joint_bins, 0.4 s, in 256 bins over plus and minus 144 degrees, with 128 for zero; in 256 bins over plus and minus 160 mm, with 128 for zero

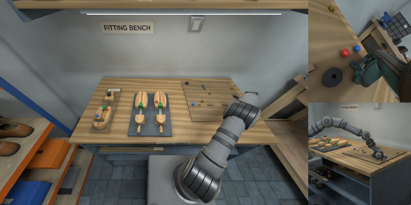R joints 39 53 -12 66 -14 30 39, 466 -468 8, 0 0 -100, 32 -95 0, 6, tips 14 25 90, 15 51 91, 5 36 56. Torso joints 474. Base. Head 0 49. Camera 17 158 623, 65 0 -76, 0 -100 0

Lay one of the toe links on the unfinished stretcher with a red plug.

128 127 128 128 128 129 128 0 128 128 128 128 128 128 128 128 127 128 128 128 128 128 128
